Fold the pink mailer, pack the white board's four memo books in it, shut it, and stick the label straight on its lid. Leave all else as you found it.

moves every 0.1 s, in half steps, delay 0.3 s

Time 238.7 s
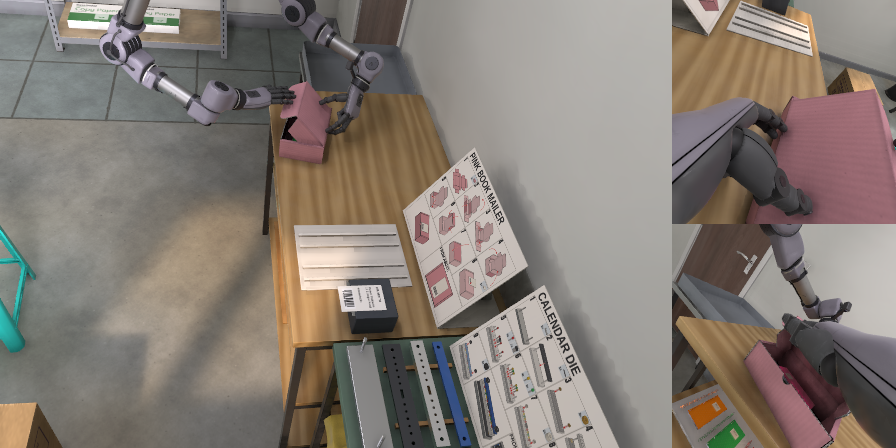C547 R486784627537589525573455551029t556604574i530643597m505651605r480644598l456622585e378735622 L535783630422563502469458585088t516505624i525402626m505402626r489460566l473462560e504728697

R498504501500498503500m500502498 L504502505502498499500t499500500
R494506502500494503500m500503498 L507506510503496500500t499496501i500502501m500502500r500500499l500500499
R495508504m500502498r500497503 L509508511504496502500t500499500i500499500m500500499r500501500l500501500
R497510502500496503500 L507506510503496500500
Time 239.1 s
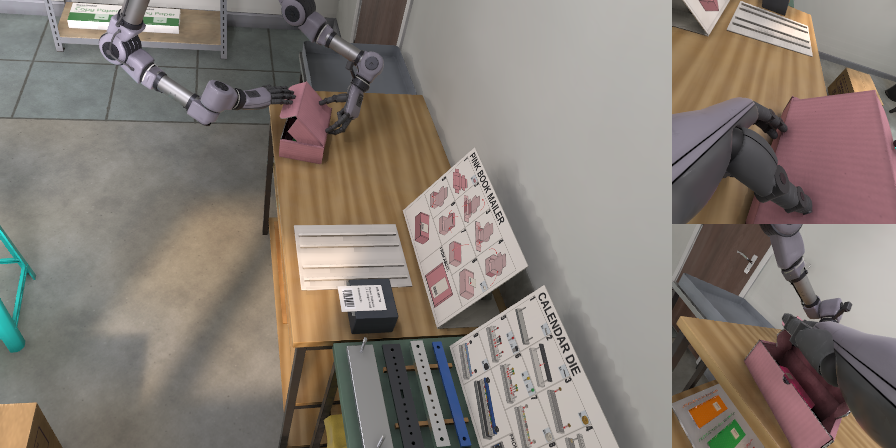C547 R486784627537589525573455551029t556604574i530643597m505651604r480644598l456622585e378735622 L535783630422563502468458585088t515505625i525402626m505402626r489460566l473462560e504728697

R500514503 L502504506502496499500t500502499i500500499m500499500r500500501
R503516500m500499500r500498502 L500504503500496500500l500499500
R506518501m500501498 L500502500501496502500i500501500
R507520500m500503497 L498502501501496502500
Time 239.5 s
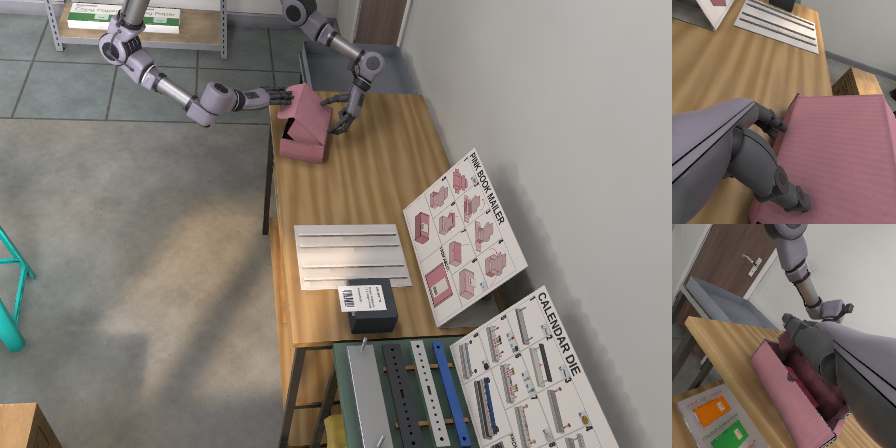C547 R484786628536590526572455554029t556604574i530643597m505651606r480644599l456622585e379735622 L536785632422563501465456583087t515504625i525401625m505402625r489461566l473463560e504728698

R507520500m500504495r500499501 L497502502
R506518498m500504495 L495504504500498500500
R509516498m500503496 Li500503501
R509516498m500504495 L497506502501498502500i500504501
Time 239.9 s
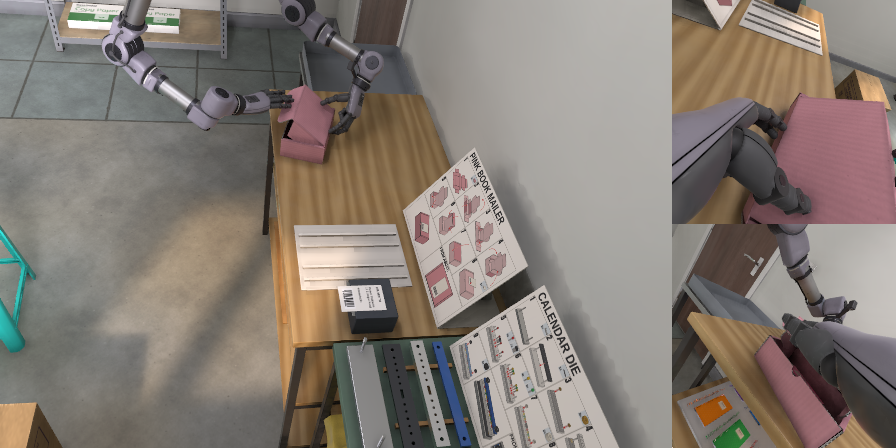C547 R485789628536589526571455554029t556604574i530643597m505651605r480645597l456622585e380736623 L537785633422562498463456582089t515505624i525400625m505402625r489460567l473462560e503729699

R507516500 L497506502501496502500
R504518499r500496504 L492508503501496502500i499505501
R502520499m500502497l500499501 L494508505503494500500i499506501
R502522499m500502497 L492510506503494500500
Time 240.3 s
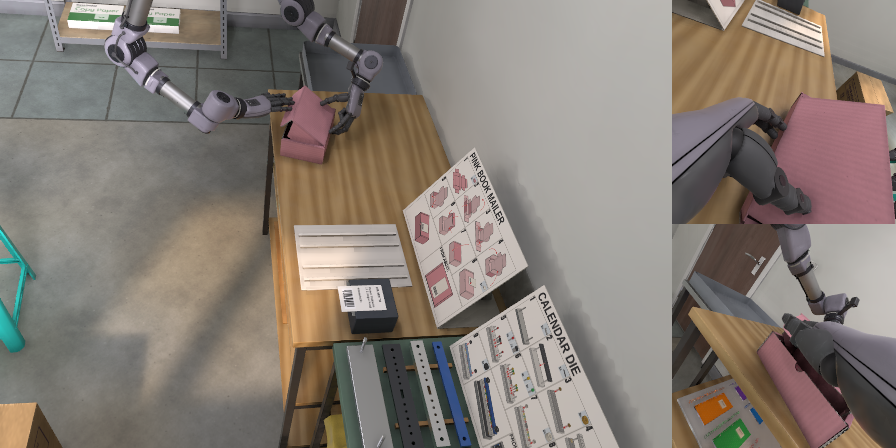C547 R486792628537589526571455554029t556604574i530643597m505652604r480646596l456623585e382737623 L537785633422562496461456581089t515505624i525400625m505402625r489460567l473462560e503729700

R504518499m500502497l500499501 L492508506501496502500
Rm500503496r501496505 Li499507502
Rr501495506 Li499508502
Li499509502
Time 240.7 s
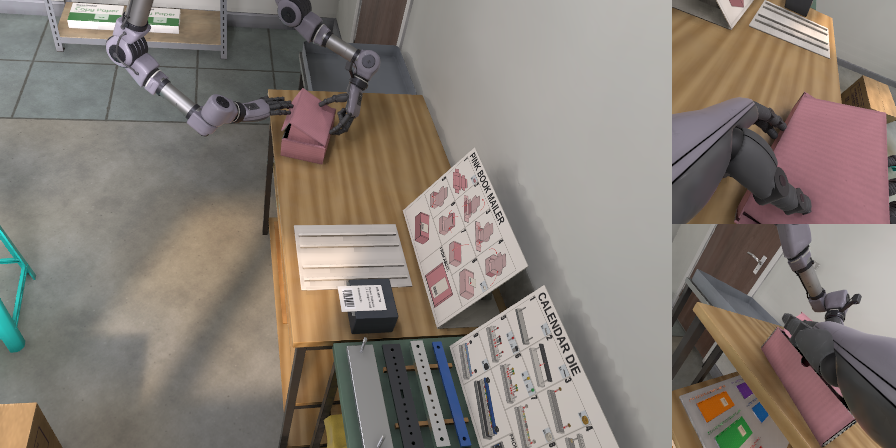C547 R485796628537589526570454555029t556604574i530643597m505652604r480646596l456622585e383737623 L536786633423563492457457579089t515505624i525399624m505402625r489460567l473462560e500731701

Rr501495506 L494506502i499509502
R504502502500504507500m500502497r501495507 Li499510502
R500494507500508507500r501494507 L497504502504506502500
R496488511500512507500m500503496r501495505 L500502503504512502500
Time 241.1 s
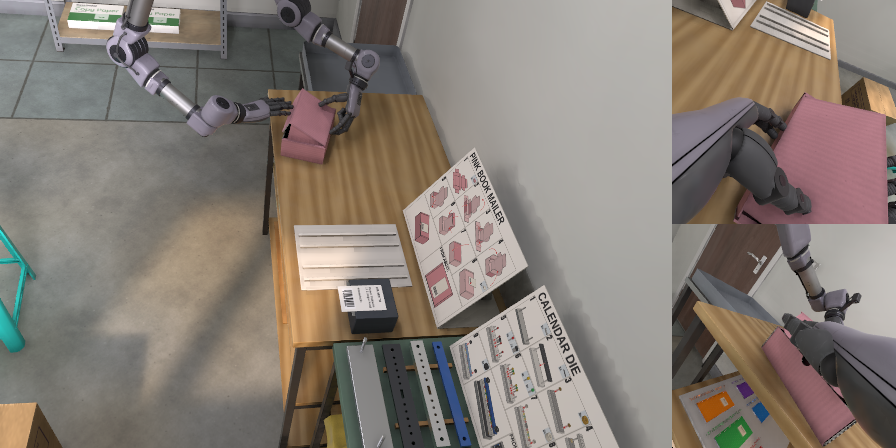C547 R485796628538589526570454555029t556604574i530643597m505652604r480646596l456622585e383737623 L536786633423563492456457579089t515505624i525400625m505402625r489460567l473462560e500731702

R499492508 L504500502501514502500i499509502
R505500504501504504500r500496504 L504500502501512502500
R512502499m500502497r500497503 Li499509501
R513502497
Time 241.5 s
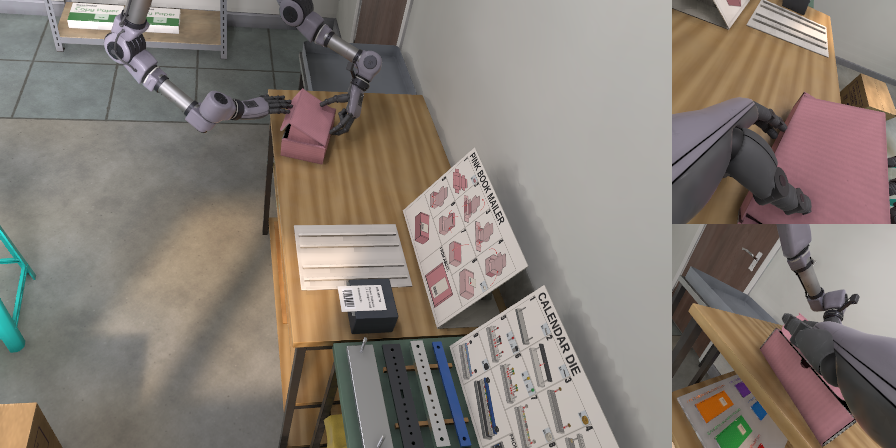C547 R484794629538589525573455551029t556604574i530643597m505652604r480643599l456622586e380736626 L537786633422563496461456581088t515505624i525402626m505402625r489460567l473462560e503729700

R513502497m500503497r500498503
R515504496m500504495
R518506497m500503497r500497504
R518506497r501493507
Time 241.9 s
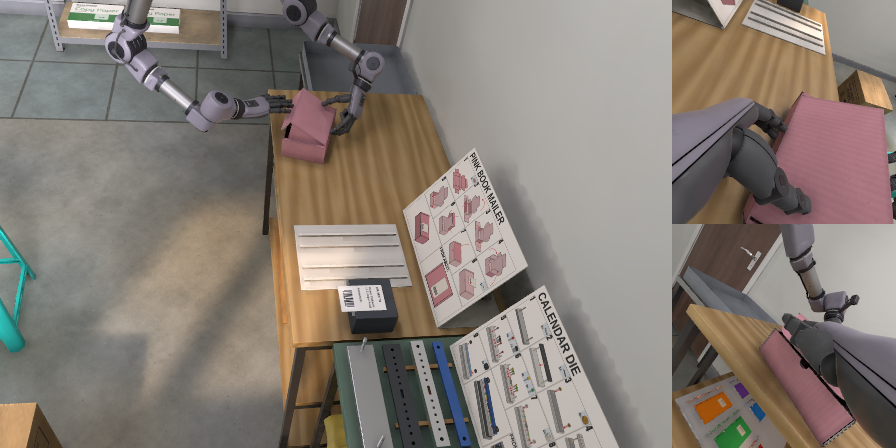C547 R486794629538589525573454551029t556604574i530643597m505652604r480645597l456622586e381736626 L538786633422563498463456582088t515505624i525402625m505402625r489460567l473462560e505728699

Rm500498501r501492508
R510504497r501493507
R508504497500504507500m500499500r501496504
Rm500499500 Li499510502
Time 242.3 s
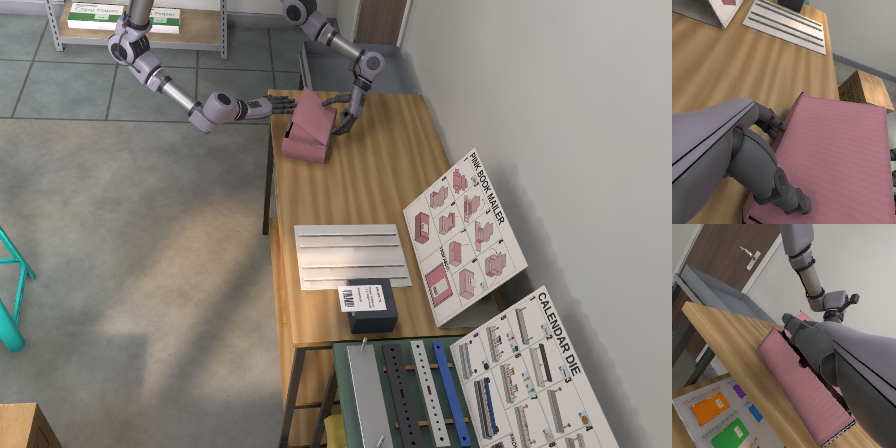C547 R488794629539589525572454551030t556604574i530643597m505653603r480645598l456622586e383737626 L538786633422563498462456581088t515505624i525401625m505402625r489460567l473462560e505728699

Rm500503496
R504502499r500497503
hold
hold
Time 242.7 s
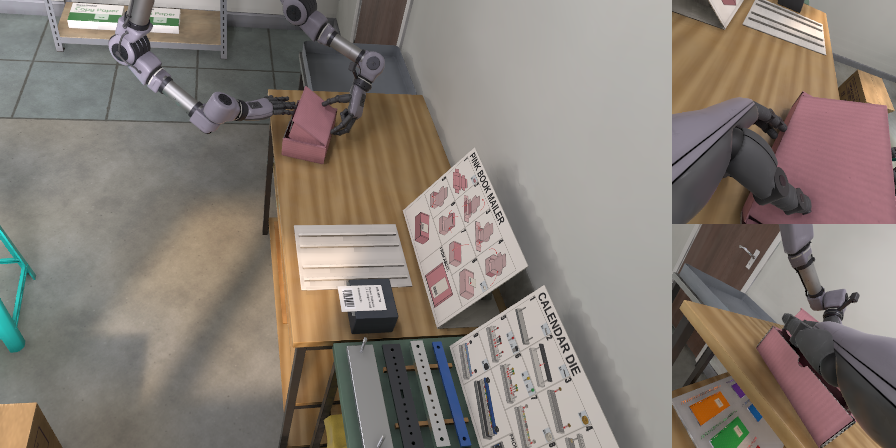C547 R488795629538589525573454551028t556604574i530643597m505648608r480644598l456622586e384737626 L538786633422563498462456581088t515505624i525402625m505402625r489460567l473462560e505728699

R506504501r500497503 L494504502
R507506502 L494506505501500502500i499510501
R507508502 L495506506501498502500
R504510502 L493508508501498502500
R503512500r500497503 L493508508501498502500
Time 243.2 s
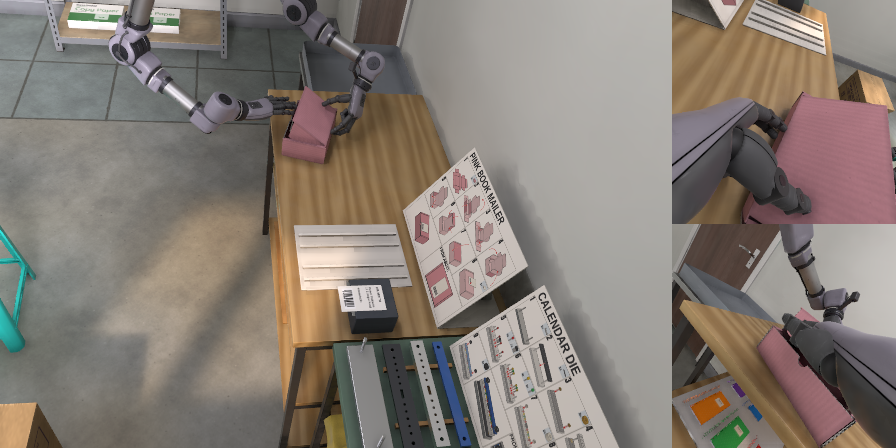C547 R488795629538589524573455551028t556604574i530643597m505650606r480644598l456622586e384737626 L538786633422563498462456581088t515505624i525403626m505402625r489460567l473462560e504728699

R501514502r500499502 L492508506501496502500t500498501
R500516503 L492510506501496502500t500497501i499507501
R498516501r500499501 L490510507500496500500i499506501
R498514501r500499501 L490510507500496500500i500505501
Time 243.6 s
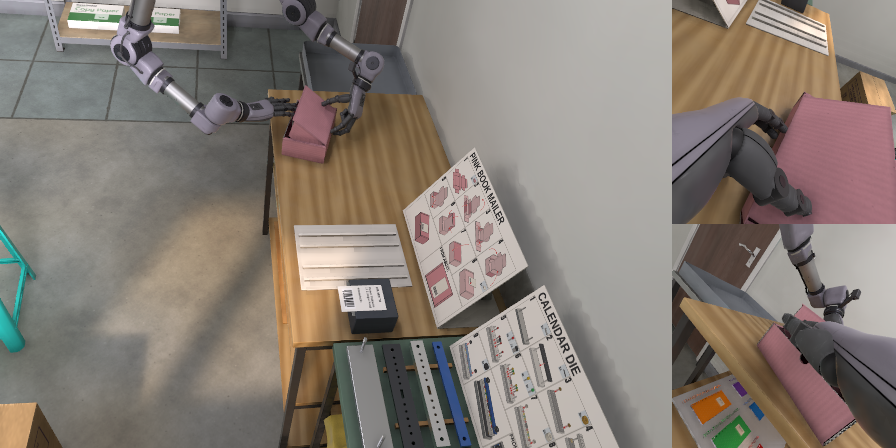C547 R488797629538589524574455550028t556604574i530643597m505650606r480643599l456622586e385738627 L538786633422562496460455580088t515506624i525405626m505402625r489460567l473462560e503729700

R498512501500502503500 L492510506498498501500i500504501
R497510500r500501499 L491510504497498500500t501497500
R497508500 Li500503501
Rr500501499
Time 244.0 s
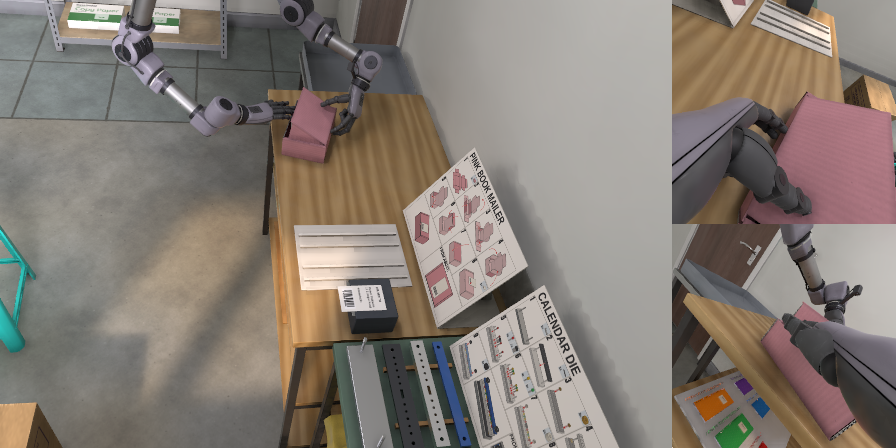C547 R488800629537589524574455550028t556604574i530643597m505650606r480643600l456622586e386738627 L538787634422563493457456579087t515505624i525405626m505402625r489460567l473462560e502730702

Rr500501498 Lt500496501
Li500503501
Rr500501498 Lt499496501i500502500
Rr500501500 L492508503500500500500
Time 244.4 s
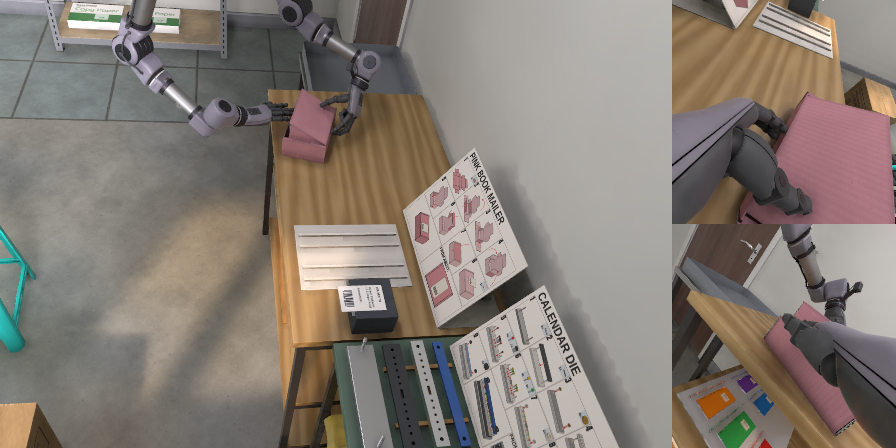C547 R487802630537590524574456550028t556604574i530643597m505650606r480643599l456622586e385738627 L538787634423563491456457579087t516505624i525404626m505402625r489460567l473462560e501731702

R500500500r500500501 L491508504497498500500i500502500
R497498502501500502500r500502499 L490510507496496498500i500501500
R495498504r500502498 L490512507496496498500
R492498503r500502498 L490514507496496498500
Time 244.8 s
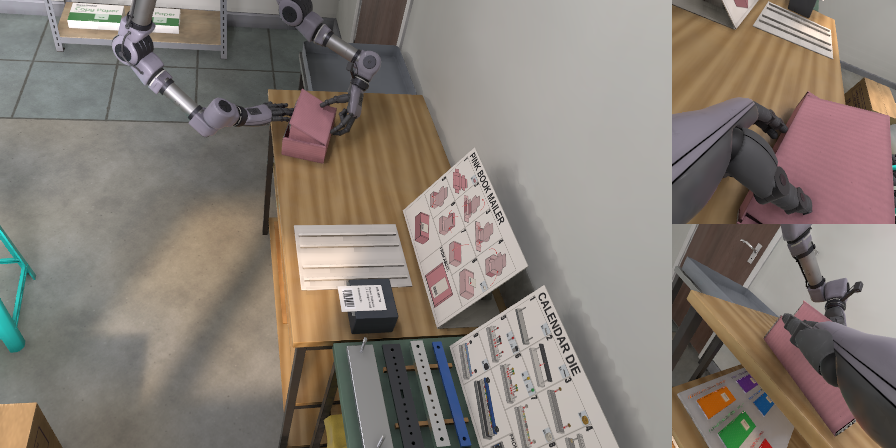C547 R487802630537590524575456550028t556604574i530643597m505650606r480643600l456622586e385738627 L538788634423563491456458579087t516505624i525404626m505402625r489460567l473462560e500731703

R490496503r500503496 L492514503496496498500t498496500i500501500
R482494503 L492514503495496496500t497496500
R480490503 L492514503495498496500t496496500i500499500
R473488501500500500500r500505494 L494514502495498496500
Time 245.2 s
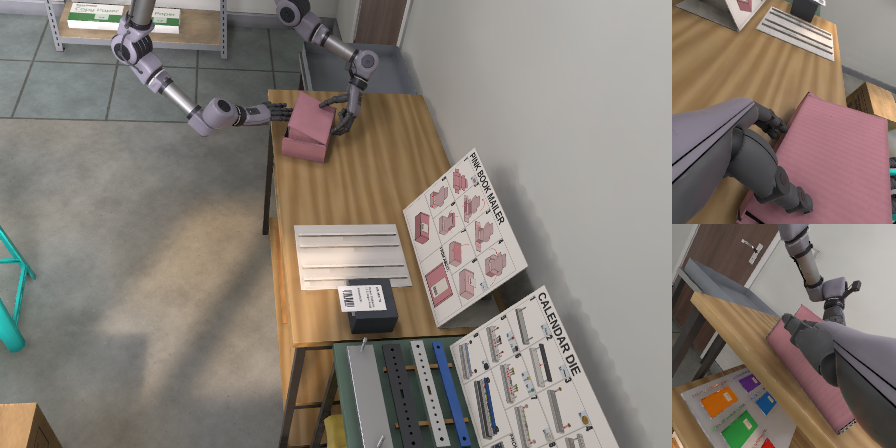C547 R485802630536590524575456550028t556604574i530643597m505650606r480641602l456622586e384737628 L537789635424564487453460579086t517504625i525404626m505402625r489460567l473462560e499733704

R464482492498498501500r500501499 L498514501495498496500
R459476483500496503500 L498512501495498496500t496497501
R463468471498496504500 L500512500495500496500
R466464458496494505500r500499501 L500512500495500496500t496497501
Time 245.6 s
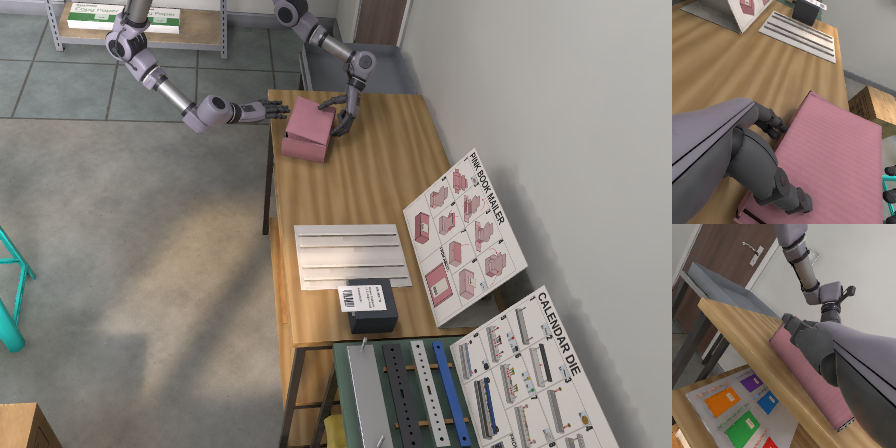C547 R480800631536590524575456550028t556604574i530643597m505650606r480646596l456622586e378734627 L537791635425565483451464579087t516504624i525402625m505402625r489460567l473462560e497734705

R476462445495494506500
R485462431495494506500 Lt496496500
R489458413494492509500 Li500499500
R488456399491492512500 Lt495496500
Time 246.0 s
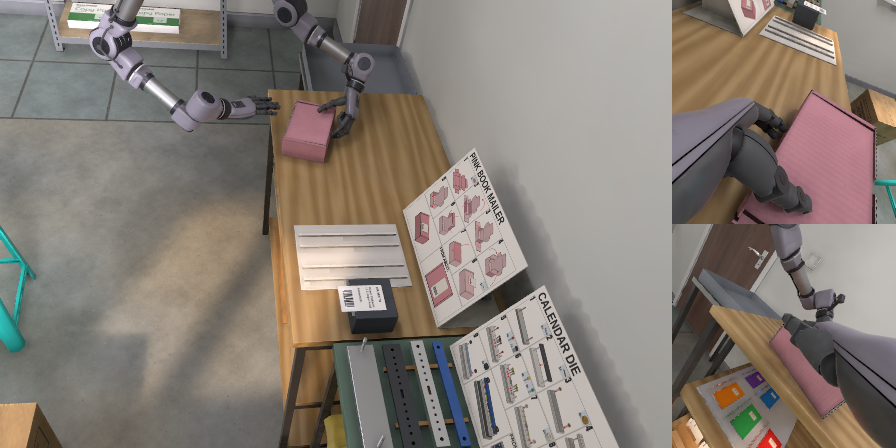C547 R472793623532592524574460554028t556604574i530643597m505650606r480645597l456622586e370730615 L537792635427565481450467580088t516505625i525403626m505402625r489460567l473462560e497734706

R486452383490492513500
R487458394490492510500 Lt495495500
R494474439493496508500
R498494484
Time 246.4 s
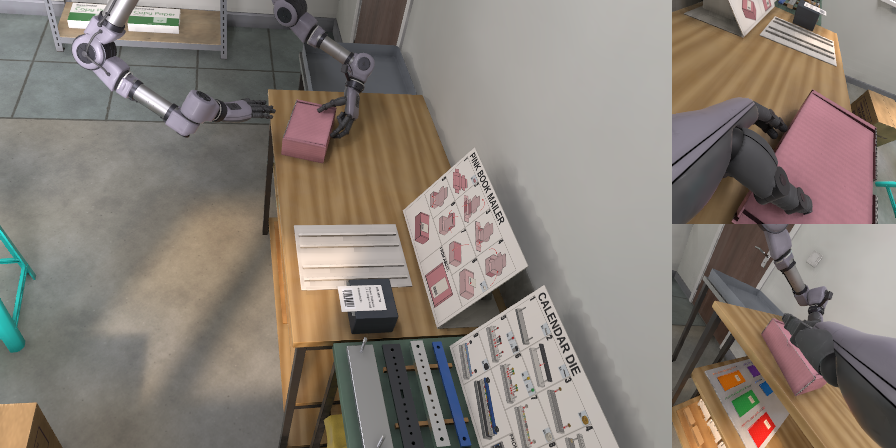C547 R469785606525595521574467559028t556604574i530643597m505650606r480645598l456622586e368725595 L537792635427565481450467580088t516505624i525402626m505402625r489460567l473462560e497734706

Lt496493501
hold
L501496502498500497500t495494501
L507474502492500493500
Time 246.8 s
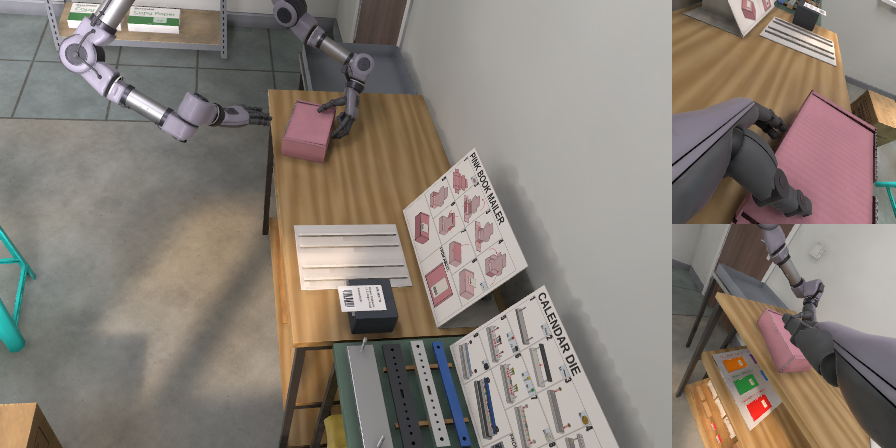C547 R468779591519597517573474563028t556604574i530643597m505650606r480645598l456622586e368717578 L537792635426565481450466580088t516505624i525402626m505402625r489460567l473462560e497734706

L510452503486498491500
L508444504486498491500t501500500
L502448506486500491500t503503500i500501500
L497458510488502491500t504504500m500501500
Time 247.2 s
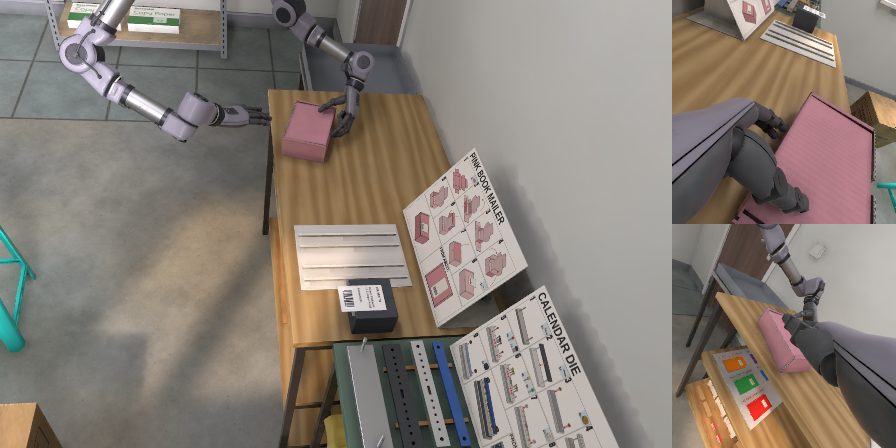C547 R467779591519597517573474563028t556604574i530643597m505650606r480645598l456622586e368717578 L538789635429567478448471580083t511500625i525402626m505402625r489460567l473462560e494735708

L492466516493504490500t502500500i500502500m500502500
L487468525496508488500t501499500i500501500m500501500r500500499
L480470536498510484500t501491501i500504501m500504500r500500498l500500499
L474470542498512481500t500501500i500501500m500502500r500500499l500501500
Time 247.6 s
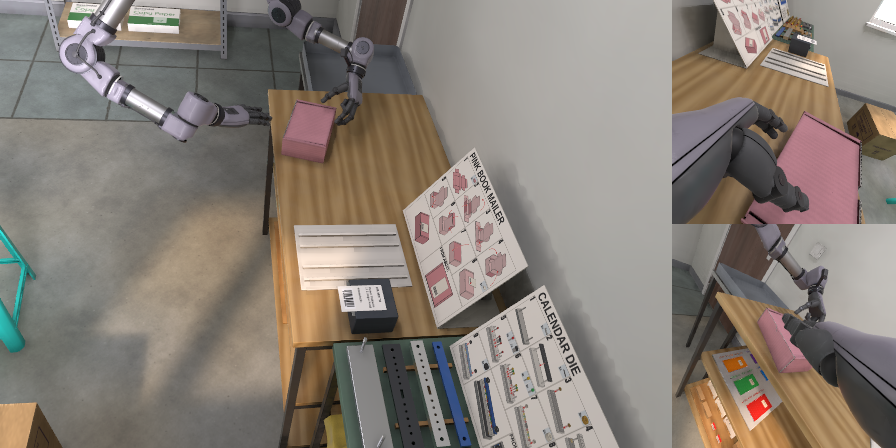C547 R467779591519597517573474563028t556604574i530643597m505650606r480645598l456622586e368717578 L538778637434570472447482583085t514503625i525403626m505403625r489460567l473462560e490738712

L470472546500514480500t500499499i500503499m500505500r500500501
L468474547501514479500i500502499m500505500r500500501
L465476547500514477500t500496499i500504500m500505500
L461478548497514477500t500496500i499506500m500505500
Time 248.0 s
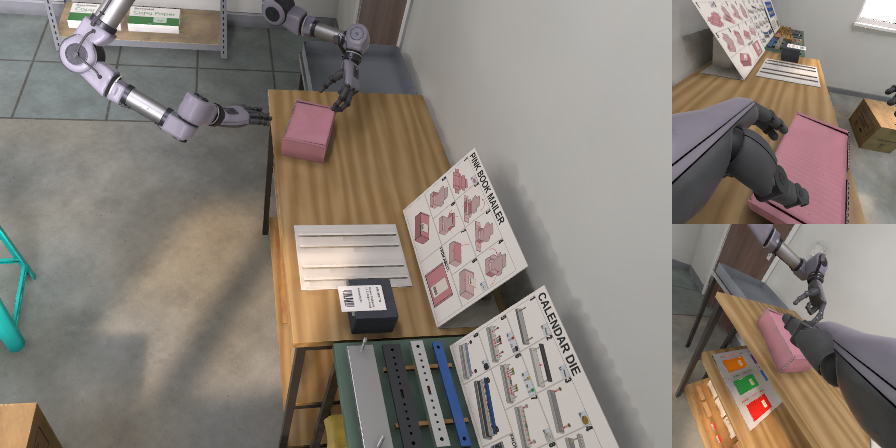C547 R467779591519597517573474563028t556604574i530643597m505650606r480645598l456622586e368717578 L534772645442578476451490587078t515499625i525406626m505406625r489460565l473463559e483740720

L457480546497512477500t500494500m500505500
L451484545498512474500t500494500i500505500m500505500
L442486549497512472500t500495500i499506500m500505500
L433490557495510471500t500495500m500505500
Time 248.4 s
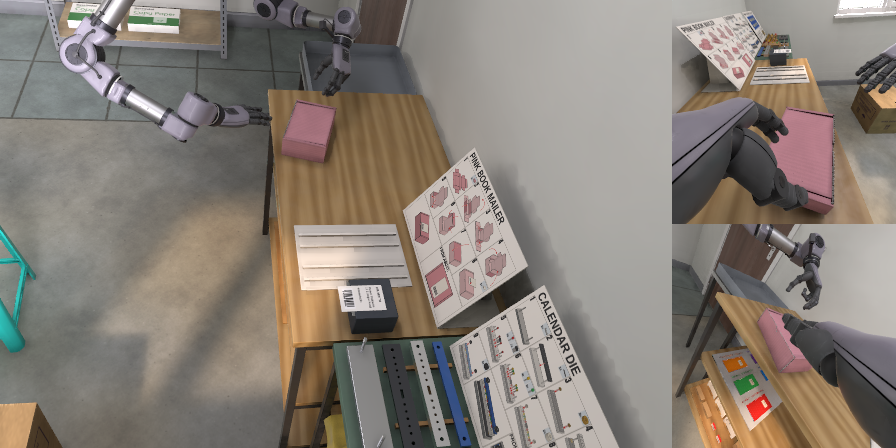C547 R467779591519597517573474563028t556604574i530643597m505650606r480645598l456622586e368717578 L527767654453586481458498591070t515496624i524411625m505412625r489460566l473463560e477742729

L425494563494510466500t500495500i500505500m500505500
L419500565494510466500t500496500i500505500m500505500
L425502557494508469500t500496500i500505500m500505500
L459502532497504482500t500496500i500504500
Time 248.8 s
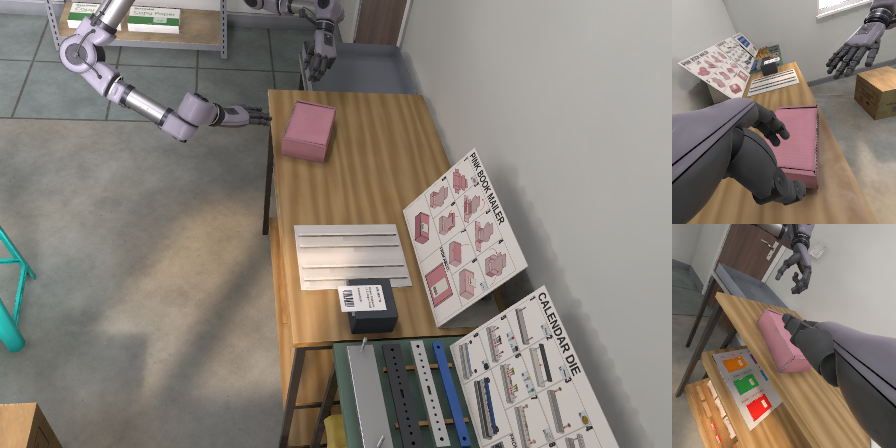C547 R468779591519597517573474563028t556604574i530643597m505650606r480645598l456622586e368717578 L514764667475595482468510594055t515489624i524418625m505419625r489460566l473463560e458738751

Lt500496500
R503500498499500498500 Lt500494499i500503499m500504499r500500499l500499499
L502500499t500501500i500501500m500501500
Lt500501500i500499500m500499500r500500501l500499500
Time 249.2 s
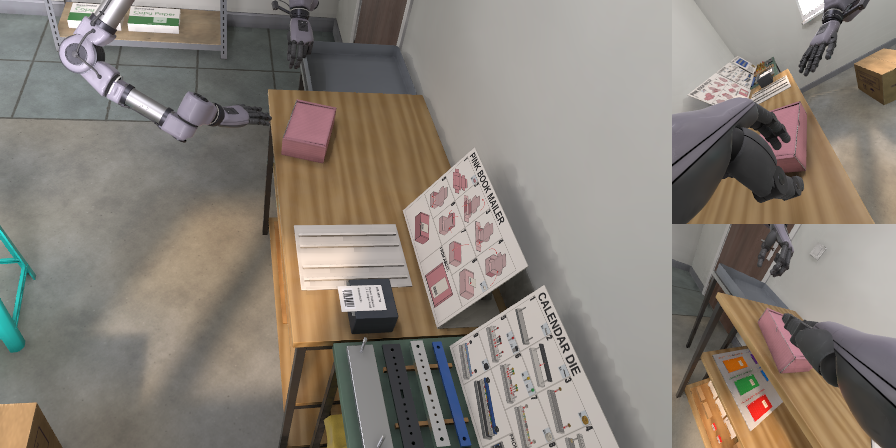C547 R467779592519597517573474563028t556604574i530643597m505650606r480645598l456622586e368717578 L502764677492598480475517595045t515484624i523424625m505424625r489460566l473463560e447730766

R500500500 Lt500501501i500499501r500500501l500500501
Lt500499500
B501496503
B503489509
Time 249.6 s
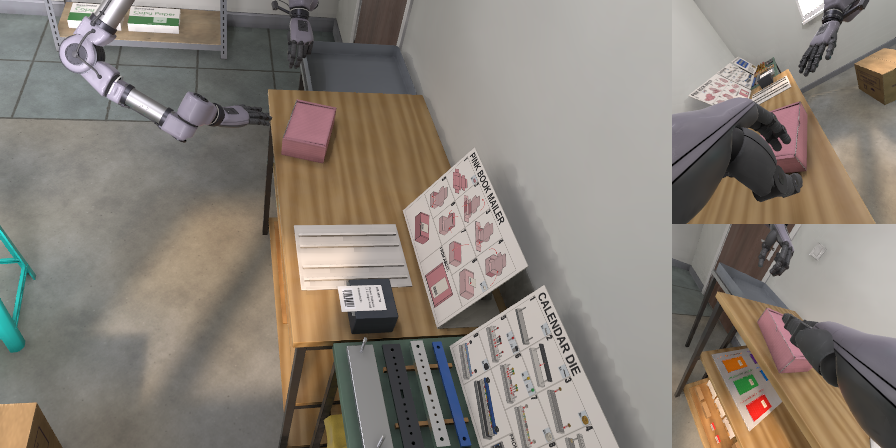C547 R467779592520597517573474563028t556604574i530643597m505650606r480645598l456622586e368717578 L502764676491598480475518595042t515483624i523425625m505425625r489460566l473462559e448730766

B505479517
B508469525
B510461533
B512453539
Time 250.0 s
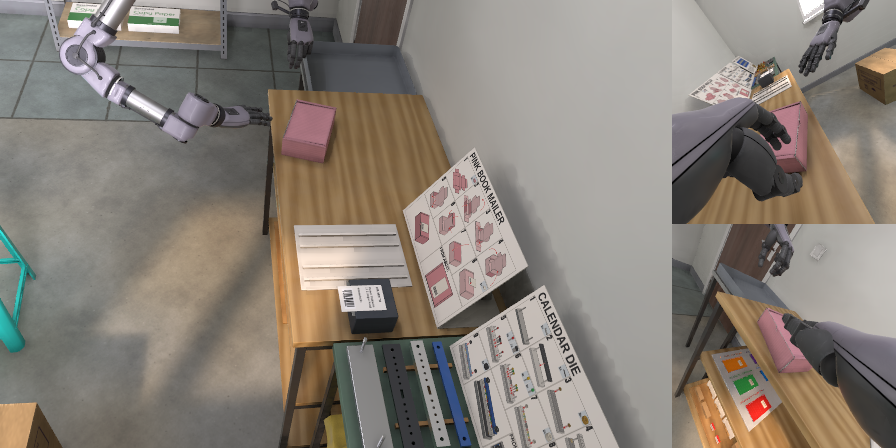C547 R469779590519597517572474564028t556604574i530643597m505650606r480645598l456622586e370717572 L502764675491598480473517595042t515481624i523425626m505425625r489460566l473462560e445730761

B514447544
B517441549
B518437553
B518435554
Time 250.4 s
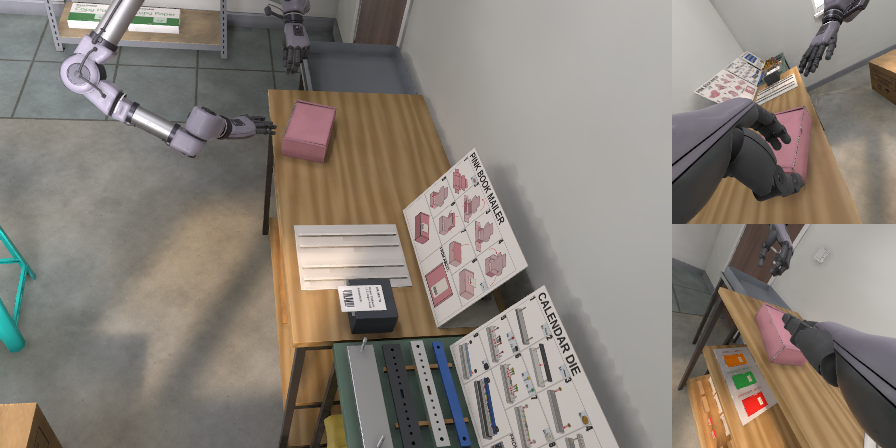C547 R475779576518597519565474571028t556604574i530643597m505650606r480645598l456622586e379717546 L498764664493598479463517591042t515481624i523425626m505425625r489460566l473462560e432730743

B518436553
B518437553
B518439552
B517441550
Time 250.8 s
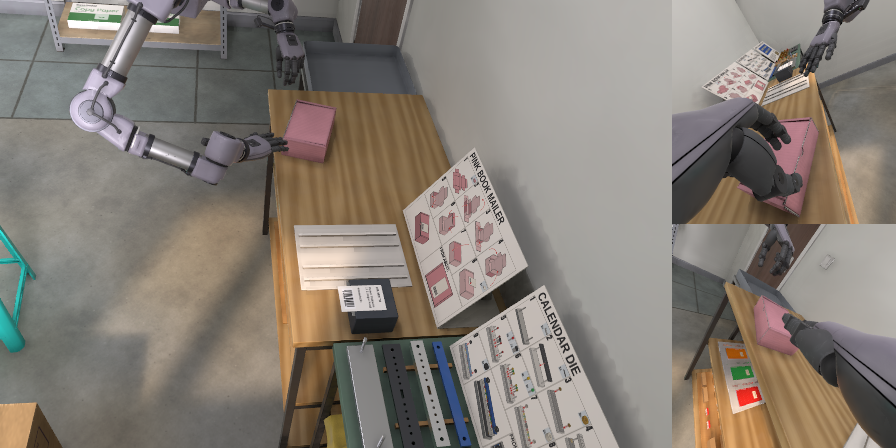C547 R487779555514597521553474581028t556604574i530643597m505650606r480645598l456622586e398717510 L496764646497597478449518584042t515481624i523425626m505425625r489460566l473462560e418730713

B515446546
B513453539
B511460534
B508468527
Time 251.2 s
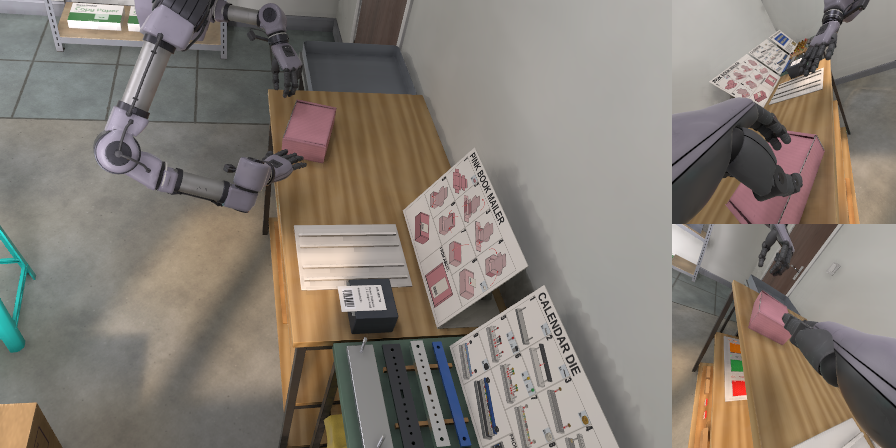C547 R502779538511597523539474588028t556604574i530643597m505650606r480645598l456622586e420717481 L497764629501597477437518575042t515481624i523425626m505425625r489460566l473462560e409730684

B505478519
B503487511
hold
hold
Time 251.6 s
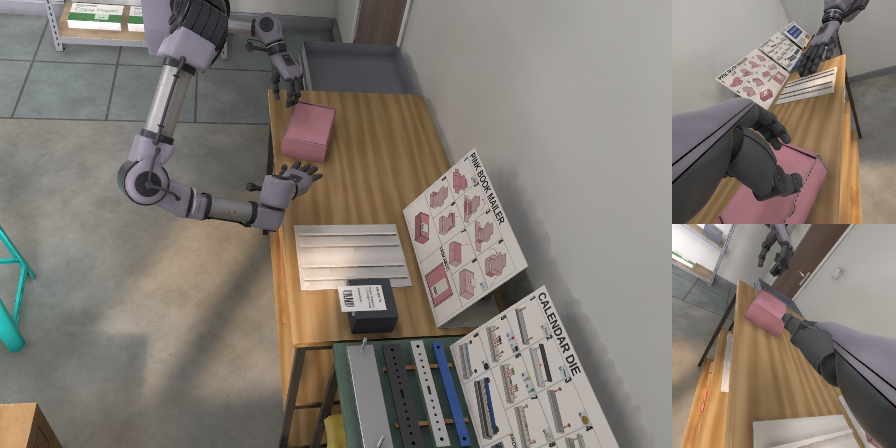C547 R512779529509597524531474591028t556604574i530643597m505650606r480645598l456622586e432717468 L499764620503597478430518569042t515481624i523425626m505425625r489460566l473462560e407730670

hold
hold
hold
Rt501500501i500499501
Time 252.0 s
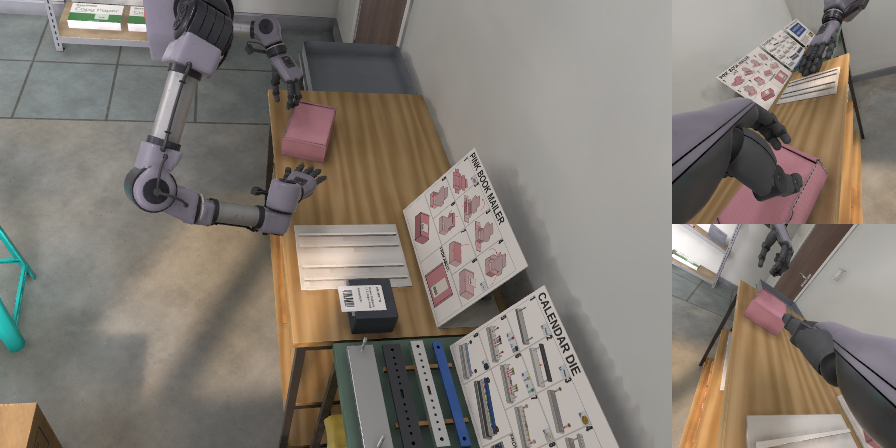C547 R514779528508597525530474592028t556604574i530643597m505650606r480645598l456622586e436717465 L499764619503598478429517568042t515481624i523425626m505425625r489460566l473462560e406730667

Rt516486508i499492508m500502498r501495505
Rt522459526i498483516m500488509r504463522l503486512
Rt505430542i497475520m500470517r508416511l511449518
Rt465413541i497476516m500464516r508407468l516423491
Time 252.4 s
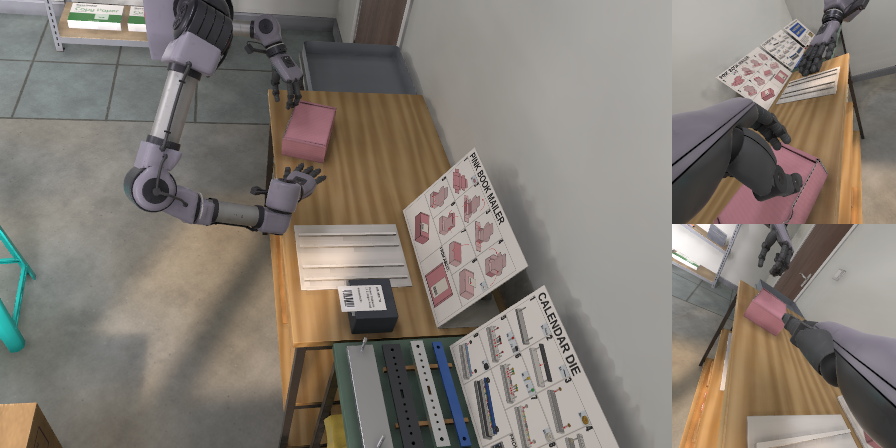C547 R514779528508597525530474592029t558603575i530642599m505650606r480644598l456622586e435717465 L499764619503598478429517568042t515481624i523425626m505425625r489460566l473462560e406730667

Rt445426523i498484509m500471508r504441447l513437462
Rt453455505i499488505r501483460
Rt478479498
Rt489492498l500499494
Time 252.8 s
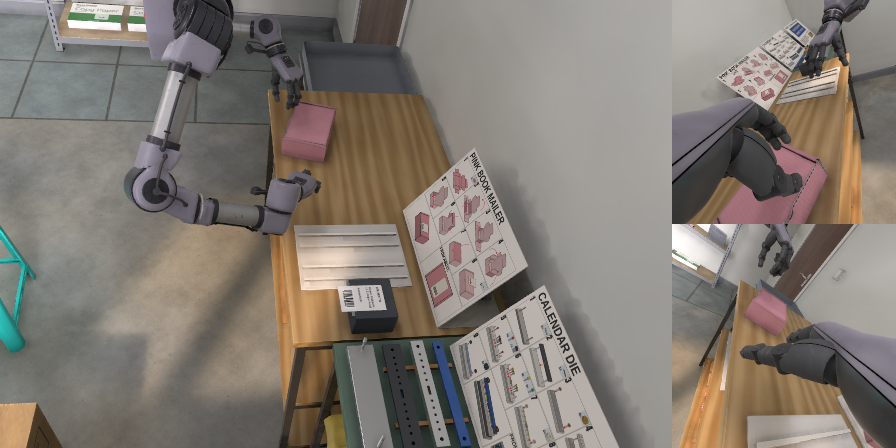C547 R514779528508597525530474592071t565534618i527617619m505621623r488557606l468566601e436717465 L499764618503598478429517568042t515481624i523425626m505425625r489460566l473462560e406730667

Rt495500500i500497501m500496500l500500496
R505500486504506499500i500497501
R510500464512514496500i500496501m500499500
R513502447515520493500t499504500i500495501m500497500
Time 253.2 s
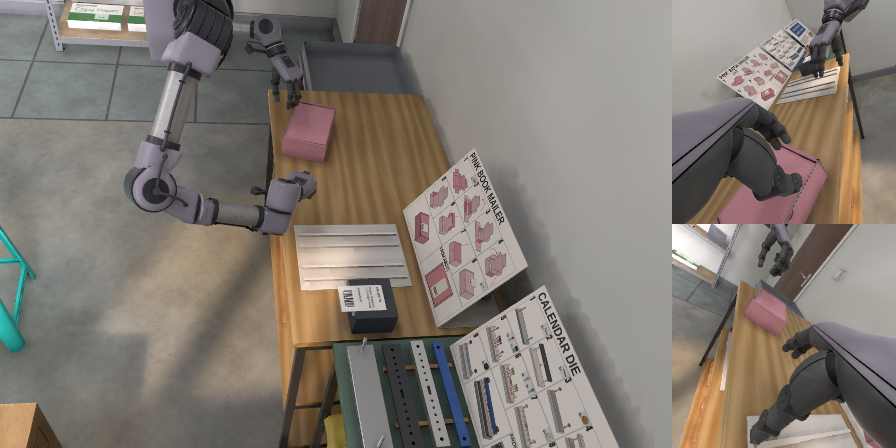C547 R514779528508597525530474592096t517488623i526606624m505606625r489540566l473537562e436717465 L499764618503598478429517568042t515481624i523425626m505425625r489460566l473462560e406730667

R513502445515524493500t499502501i500497501m500498501
R514502446514524492500t500511502i500494501m500493500r500501498l500500499
R516504445514524489500t500502500i500498500m500498500r500501500l500501500
R515504441516526488500t500503500i500497500m500496500
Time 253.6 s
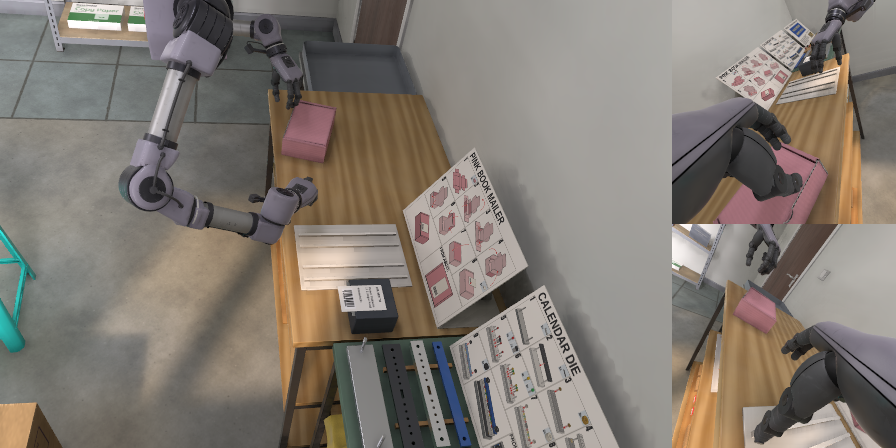C547 R516779522513594531537467587095t515492624i525601625m505603625r489540566l473537560e434714462 L499764618503597478429518568042t515481624i523425626m505425625r489460566l473462560e406730667

R513504442514526489500t500501499i500497499m500495500r500500501
R515504441514526489500
R517504439515526486500t500503500i500496500m500495500l500499500
R516504442513528485500t500504500i499494500m500495500
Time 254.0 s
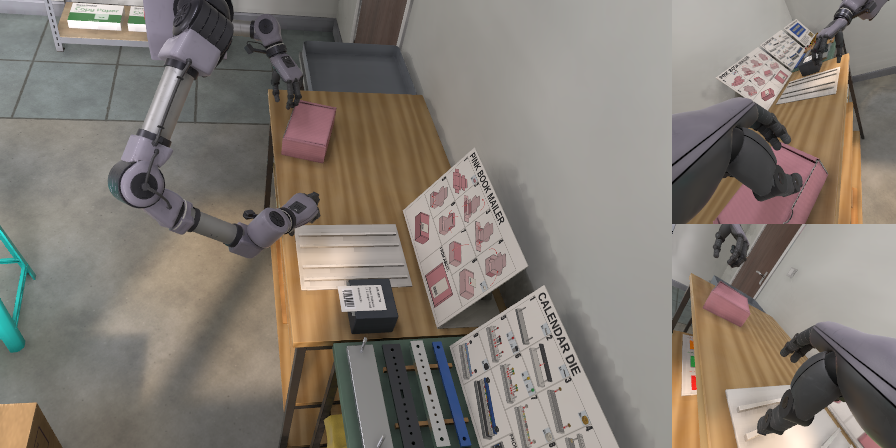C547 R520779508527588539551452572084t515498625i525596626m505597625r489541566l473538560e429709460 L499764618503597478429518568042t515481624i523425626m505425625r489460566l473462560e406730667

R516502442513528485500t500505500m500495500
R517504439513528485500t500507500i500495500m500495500
R517506437512528483500t500504500i499495500m500495500
R518508438511528481500t500506500i499495500m500495500
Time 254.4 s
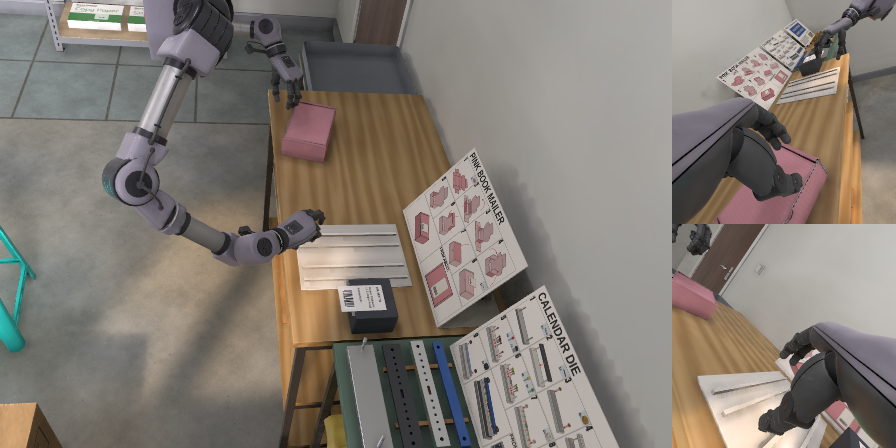C547 R524779497541581542557442558075t515501625i524591625m505591625r489541566l473537560e427710461 L499764618503597478429518568042t515481624i523425626m505425625r489460566l473462560e406730667

R518512441511530481500t500504500i500495500m500495500
R520516437510532480500t500506500i500495500m500495500
R520518437509530478500i500495500m500495500
R519520435509530478500t500506500i500495500m500495500
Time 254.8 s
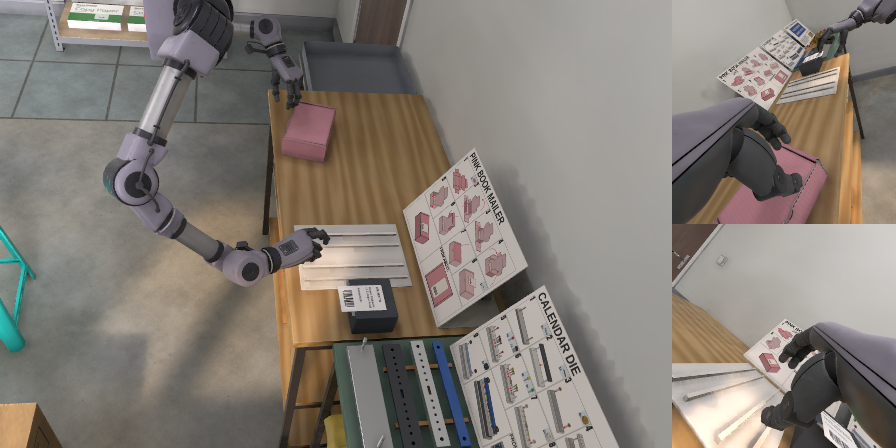C547 R528780481561570538559428537060t515509625i524583625m505584625r489541566l473537560e427715466 L499764618503598478429517568042t515481624i523425626m505425625r489460566l473462560e406730667

R520522437507530480500t500504500i500495500m500495500
R522524433506532478500t500506500i500495500m500495500
R523524432505532476500i500495500m500495500
R516518452504524482500t500504500i500496500m500495500
